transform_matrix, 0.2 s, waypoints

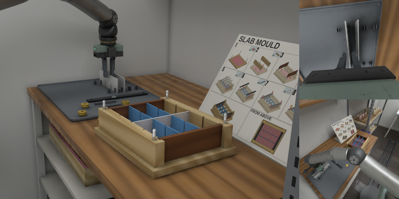R 696 173 64, -1 0 -100, 100 0 -1, 18. Base. Camera 123 -1202 400, 47 84 -29, 88 -48 2
matrix: 0.003 1.000 -0.006 0.696 1.000 -0.003 -0.002 0.173 -0.002 -0.006 -1.000 0.064; gripper: 0.018
base: 0.000 0.000 0.000

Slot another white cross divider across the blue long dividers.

matrix: 0.003 1.000 -0.004 0.696 1.000 -0.003 -0.001 0.173 -0.001 -0.004 -1.000 0.057
